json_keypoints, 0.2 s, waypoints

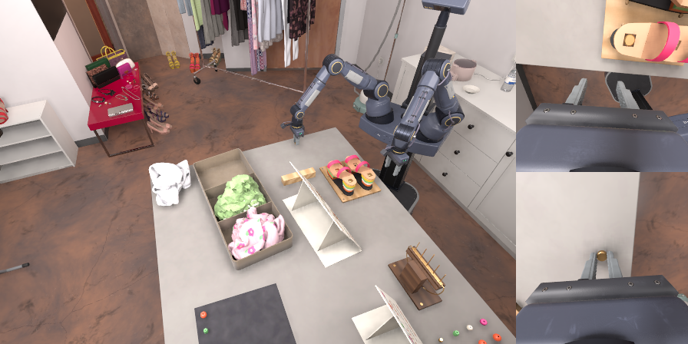R 461 -471 18, 0 0 -100, -51 -86 0, 19. L 479 119 157, 0 0 -100, -50 -87 0, 55. Base. Camera 1646 380 1241, -49 -50 -71, -67 74 -7
{"right": {"points": [461.1, -471.3, 137.8, 470.9, -454.3, 17.9, 451.1, -487.9, 17.8]}, "left": {"points": [479.1, 118.6, 277.2, 460.3, 86.0, 157.3, 497.8, 151.4, 157.2]}, "base": [0.0, 0.0, 0.000]}

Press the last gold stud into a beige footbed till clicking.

{"right": {"points": [461.7, -458.3, 163.6, 466.3, -449.7, 43.6, 456.1, -466.9, 43.6]}, "left": {"points": [459.5, 138.4, 277.6, 440.7, 105.8, 157.6, 478.1, 171.2, 157.6]}}
